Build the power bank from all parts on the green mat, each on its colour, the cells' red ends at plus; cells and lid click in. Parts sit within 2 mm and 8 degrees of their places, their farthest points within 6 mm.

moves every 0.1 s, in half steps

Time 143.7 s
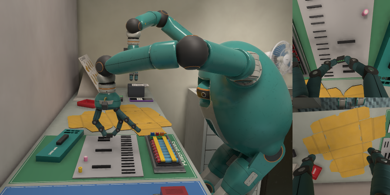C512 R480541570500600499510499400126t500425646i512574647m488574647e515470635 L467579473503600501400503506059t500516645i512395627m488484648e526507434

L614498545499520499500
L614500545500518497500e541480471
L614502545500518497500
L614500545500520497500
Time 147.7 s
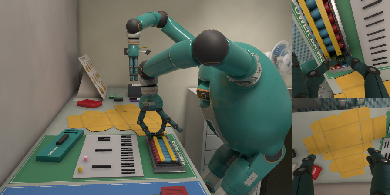C512 R480542570500600499510499400126t500425646i512574647m488574647e515471635 L504582485511599498405511528065t500521646i512396628m488481647e537503426

L518484502498500507500e516494490
L537498500499500504500e520496486
L530502499500500503500e517498489
L516506499e509498494
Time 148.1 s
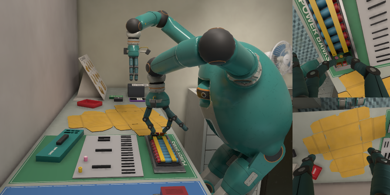C512 R480541570500600499510499400126t500425646i512574647m488574647e515470635 L509580485507600498404507529065t500521646i512396628m488481647e541502423

L504508499
L500508500
L500510500
L500512500
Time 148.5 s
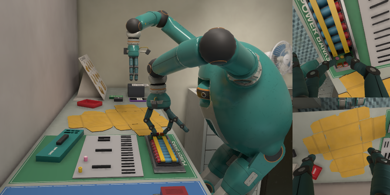C512 R480541570500600499510499400126t500425646i512574647m488574647e515470635 L509581485506600498404507528063t500519645i512396628m488481647e541502423

Lt500502501
L501510499t500504501
Lt500505502
L501510499499500499500t500507502
Lt500508503
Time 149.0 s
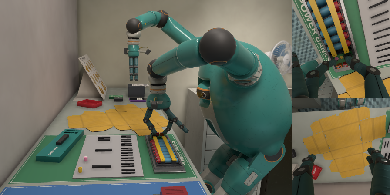C512 R480541570500600499510499400126t500425646i512574647m488574647e515470635 L509582485505600498404506528063t500518644i512396628m488481647e541502423

Lt500509504
L501508499t500510504
L501500499t500511505
L497492497500504497500t500511504
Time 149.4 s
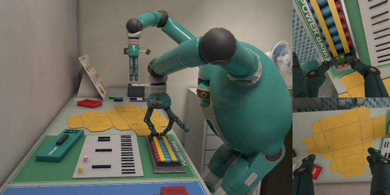C512 R480541570500600499510499400126t500425646i512574647m488574647e515470635 L509581485506600498404506529068t500523647i512396628m488481647e541502423

L479490487500518497500t500508502
L458492471500536500500t500500499
L434496455500558500500t500494498
L414498444501576499500t500493498
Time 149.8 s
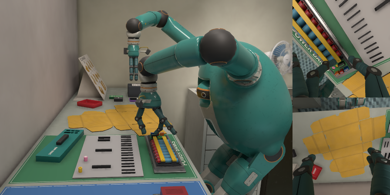C512 R480541570500600499510499400126t500425646i512574647m488574647e515470635 L498579477506600496420507559069t500525647i512396628m488481647e541502423

L407500439501584499500
L405500437501586501500t500497499e483504511
L406500438501586501500t500498499
L406498438500586500500
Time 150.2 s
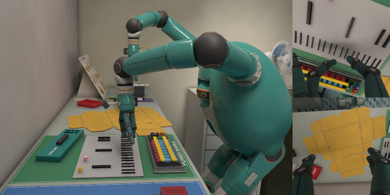C512 R480541570500600499510499400126t500425646i512574647m488574647e515471635 L477579464503600495472505596065t500521646i512396628m488481647e537504425

L405500437500588500500
L405502437500588500500
L407506439500584500500
L412510444500580500500
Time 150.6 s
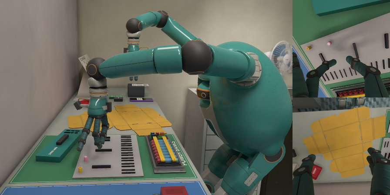C512 R480541570500600499510499400126t500425646i512574647m488574647e515471635 L456580450501600495535504594065t500521646i512396628m488481647e528510431

L433518457499562501500
L456524473499540501500
L478516486499520501500
L493506496
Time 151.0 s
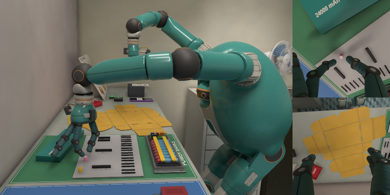C512 R480541570500600499510499400126t500425646i512574647m488574647e515471635 L448584445499600495558505582065t500521646i512396628m488481647e522515437

hold
hold
hold
L499506501i500498498
L499514501
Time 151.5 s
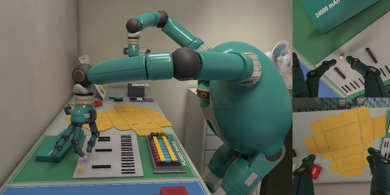C512 R480541570500600499510499400126t500425646i512574647m488574647e515471635 L447584445499600494558505582065t500521646i512396628m488481647e522515437

L500516503
L500516503
L500512500
L500508500
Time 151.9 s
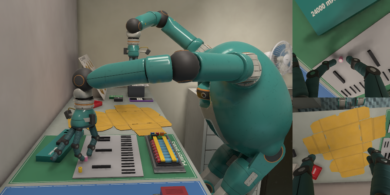C512 R480541570500600499510499400126t500425646i512574647m488574647e515471635 L447587445499600494557505582066t500521646i512395627m488481647e521517438

hold
hold
hold
Lt500494500m500504501
hold
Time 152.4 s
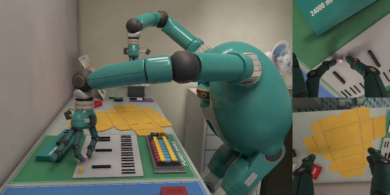C512 R480541570500600499510499400126t500425646i512574647m488574647e515471635 L447588445499600495558505582063t500518646i512395627m488482647e521517438

Lt500493500m500504501
Lm500506500
Lm500506499
Lm500507499
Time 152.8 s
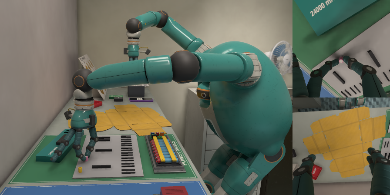C512 R480541570500600499510499400126t500425646i512574647m488574647e515471635 L447588445499600495558505582054t500513646i512395627m488488648e521517438

Lm500505499
Lt500499500m500506499
Lt500498499m500507497
Lt500496499m500509497
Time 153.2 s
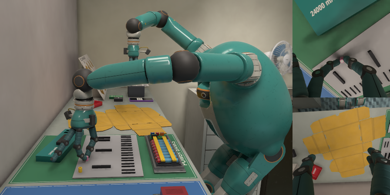C512 R480541570500600499510499400126t500425646i512574647m488574647e515471635 L447588445499600495558505582053t500514646i512395627m488491647e521517438

Lt500494498m500508496
Lt500493497m500508496
Lt500491496
L500496500
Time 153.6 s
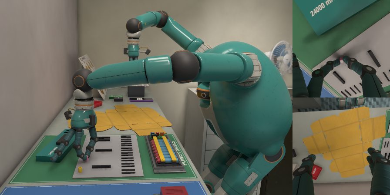C512 R480541570500600499510499400126t500425646i512574647m488574647e515471635 L447588445499600494558505582052t500512645i512395627m488491647e521517438

L500492500
L500482500
L503476500501502501500
L514470509501510501500
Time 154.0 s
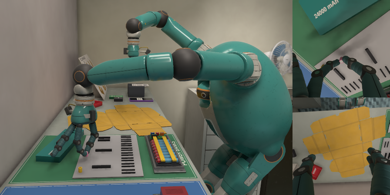C512 R480541570500600499510499400126t500425646i512574647m488574647e515471635 L448583446498600495559505581051t500511645i512395627m488490647e522515437

L532470519500522500500e524470476
L558476536500542500500
L581484552501558499500
L597492562500568497500
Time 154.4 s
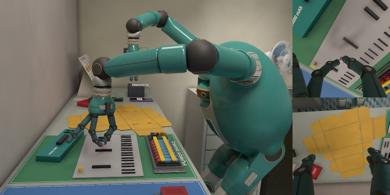C512 R480541570500600499510499400126t500425646i512574647m488574647e515470635 L462579455496600496583506555051t500511645i512395627m488490647e531509429

L600496565501572499500
L602500568501576499500
L605502568501576499500e540486478
L605500568500574497500e536482482
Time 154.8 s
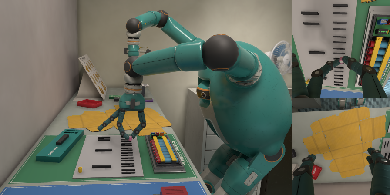C512 R480541570500600499510499400126t500425646i512574647m488574647e515470635 L485579469494600498600506501051t500511645i512395627m488490647e542506421

L602500568500574497500
L602502568500576497500
L600500565501574499500
L584504555501562499500
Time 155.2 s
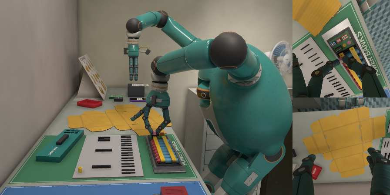C512 R480541570500600499510499400126t500425646i512574647m488574647e515470635 L508579483494600500585506448051t500511645i512395627m488490647e547504419

L562506540500544497500
L534506523500524497500
L510502507501508499500
hold
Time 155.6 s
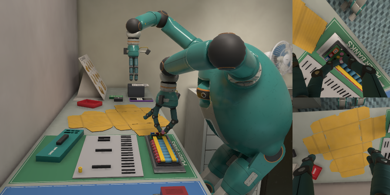C512 R480541570500600499510499400126t500425646i512574647m488574647e515471635 L514580487495600501576505435051t500511645i512395627m488490647e546505419

hold
L503506506
L504512510499498499500
L503514506
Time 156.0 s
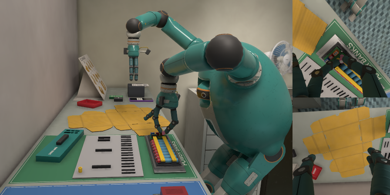C512 R480541570500600499510499400126t500425646i512574647m488574647e515471635 L514581489495600501576504436051t500511645i512395627m488490647e545505420

L501514501
L501512501
hold
L500502500
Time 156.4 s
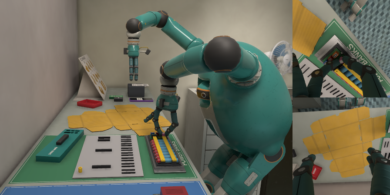C512 R480541570500600499510499400126t500425646i512574647m488574647e515470635 L515583489496600501576504436051t500511645i512395627m488490647e544507420

hold
hold
L501504499499502501500
L501508499
L500508500
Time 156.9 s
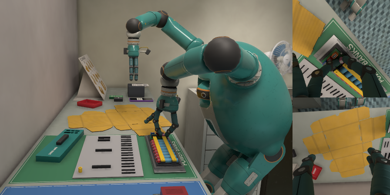C512 R480541570500600499510499400126t500425646i512574647m488574647e515470635 L515584489495600500576504435051t500511645i512395627m488490647e543507420

L500506500e499496501
L499506499t500501501m500502500
Lm500504500
Lm500505499
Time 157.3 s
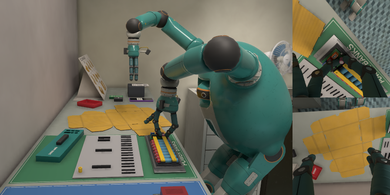C512 R480541570500600499510499400126t500425646i512574647m488574647e515471635 L515585489495600500576504435052t500512645i512395627m488490647e543507421

Lt500498499m500506499
Lt500503499m500503499
Lt500506499m500501499
L501504499m500499499
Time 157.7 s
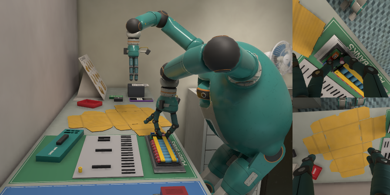C512 R480541570500600499510499400126t500425646i512574647m488574647e515471635 L514585489495600500576504435056t500516644i512395627m488491647e543507421

Lt500506500m500496500
Lt500502501m500494501
Lt500498501m500493502
Lm500493503
Lt500497500m500495502
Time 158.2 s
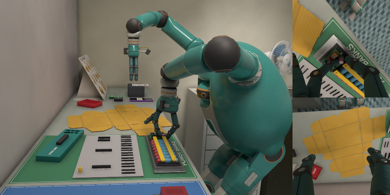C512 R480541570500600499510499400126t500425646i512574647m488574647e515470635 L515585488495600500576504435058t500517645i512395627m488488647e543507421

Lt500498500m500497502
Lm500499502
Lm500500501
Lm500500501
Lm500499501
L500502500i500501501
L501494499m500497502
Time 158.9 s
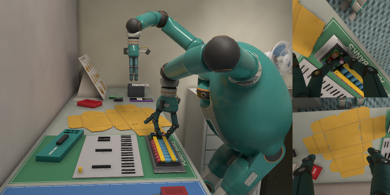C512 R480541570500600499510499400126t500425646i512574647m488574647e515471635 L515585489495600500576504435056t500515645i512395627m488489648e543507421

L501486499500500500500m500496502
L501480499501500501500i500501501m500498501
L497480500503500500500m500500499
L486486503506500500500m500501498
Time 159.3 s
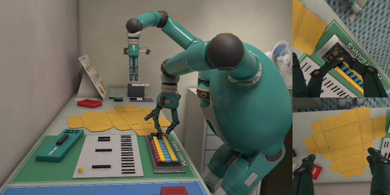C512 R480541570500600499510499400126t500425646i512574647m488574647e515470635 L514581489494600502576505435057t500516645i512396628m488487648e545505420

L474494505506500500500
L480502505504500499500
L490506504
L497508500
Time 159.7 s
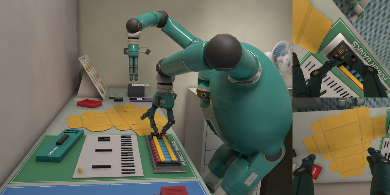C512 R480541570500600499510499400126t500425646i512574647m488574647e515470635 L511581490495600505576507435056t500515645i512396628m488488647e544505420

L501510499
L503510497
L503510497t500502501
L501510499t500504502
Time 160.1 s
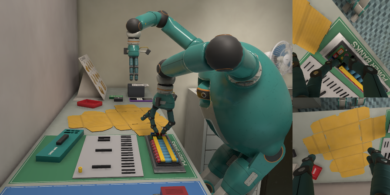C512 R480541570500600499510499400126t500425646i512574647m488574647e515470635 L511582489495600504576507435054t500513644i512396628m488487647e544506420

Lt500506503
Lt500508504
Lt500509504
hold
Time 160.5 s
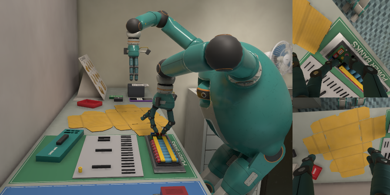C512 R480541570500600499510499400126t500425646i512574647m488574647e515470635 L511581489495600504576507435055t500515645i512396628m488487647e544506420

L501502499t500508503
L499494496500496500500t500507502
L485490481500480500500t500505501
L464490463499460501500t500499498
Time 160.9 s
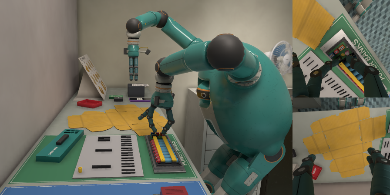C512 R480541570500600499510499400126t500425646i512574647m488574647e515471635 L508580486495600504582507444062t500521647i512396628m488487647e545505420

L441494440499436501500t500496499e519494490
L425498426500418500500t500496499e513492496
L418500418500410500500t500497500
L418500416497408500500
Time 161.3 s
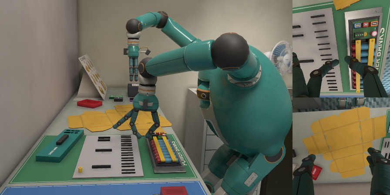C512 R480541570500600499510499400126t500425646i512574647m488574647e515471635 L492579470494600500600506503057t500517646i512396628m488487647e548505419

L416498417497408500500
L415502415499408501500
L416502417499410501500
L416500417497408500500e460508522
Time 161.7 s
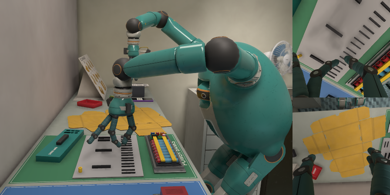C512 R480541570500600499510499400126t500425646i512574647m488574647e515471635 L473579451497600496574505567057t500516646i512396628m488487647e543507421

L415500415497408500500e450508532
L415502418499410501500
L426508427500420500500
L436508437499430501500
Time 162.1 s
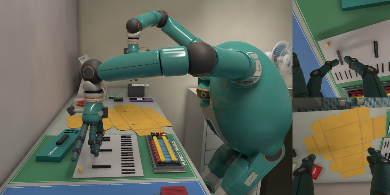C512 R480541570500600499510499400126t500425646i512574647m488574647e515470635 L456580434501600495518504598057t500516646i512396628m488487647e531511429

L444512446497440500500
L454518458497452500500
L468522473499468501500
L485516487499486501500
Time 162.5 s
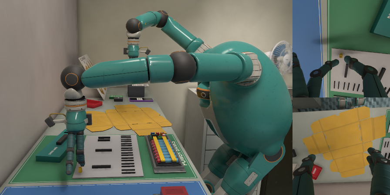C512 R480541570500600499510499400126t500425646i512574647m488574647e515470635 L447584426503600496485505599057t500516646i512396628m488487647e520518440

L496504496
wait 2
L500500500500500500500
hold
L500500500m500498500
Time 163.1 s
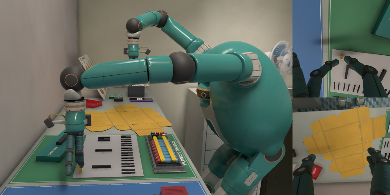C512 R480541570500600499510499400126t500425646i512574647m488574647e515470635 L447584426503600495485505599057t500516646i512396628m488487647e519518441

hold
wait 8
L500506500i500498498
L497512500
L497516500
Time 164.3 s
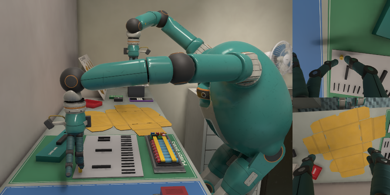C512 R480541570500600499510499400126t500425646i512574647m488574647e515470635 L447585426503600495485505599058t500516646i512396627m488486647e519519441

L500516500501500499500
L500512500
L500508500
hold
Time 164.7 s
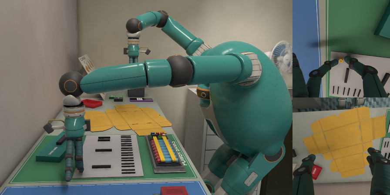C512 R480541570500600499510499400126t500425646i512574647m488574647e515470635 L447588426503600496485504599058t500516646i512395627m488486647e518521442

hold
hold
Lt500495500m500505500
hold
Lm500506500
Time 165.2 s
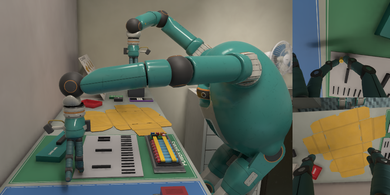C512 R480541570500600499510499400126t500425646i512574647m488574647e515470635 L447588426503600496485505599053t500512646i512395627m488489647e518521442

hold
Lt500497499m500506498
Lt500495498m500508497
Lt500494497m500509496
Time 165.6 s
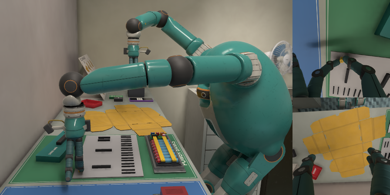C512 R480541570500600499510499400126t500425646i512574647m488574647e515470635 L447588426503600496485505599052t500512646i512395627m488491647e518521442

Lt500493496m500509496
Lt500492496
Lt500491496
hold
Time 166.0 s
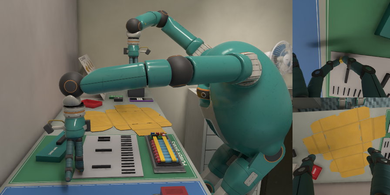C512 R480541570500600499510499400126t500425646i512574647m488574647e515470635 L447588426503600496485505599050t500510645i512395627m488490647e518521442

hold
L500496500
L500490500
L500482500
